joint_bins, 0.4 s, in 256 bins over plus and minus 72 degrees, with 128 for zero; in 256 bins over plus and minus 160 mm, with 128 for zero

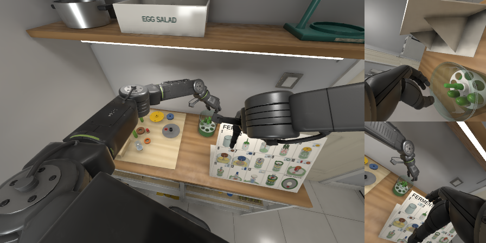R joints 135 22 -117 133 -101 68 -69, 402 -29 1217, 0 0 -100, 100 0 0, 81, tips 13 -10 103, 18 89 104, 3 90 105, -11 90 102, -24 88 86. L joints 78 25 -92 57 117 -44 -85, 667 80 1039, 41 -4 -91, 6 100 -1, 22, tips 12 -22 105, 20 -57 105, 5 -57 105, -8 -33 56, -18 -33 50. Torso joints 872. Base. Head 24 49. Camera 126 32 1538, 59 27 -76, 41 -91 0

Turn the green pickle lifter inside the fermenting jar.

128 128 128 128 128 128 128 255 128 128 128 128 128 128 128 128 128 128 128 128 128 128 128 132 126 120 126 130 127 159 69 128 128 128 128 128 128 128 128 128 128 128 128 128 128 128 128 128 128 128 128 128
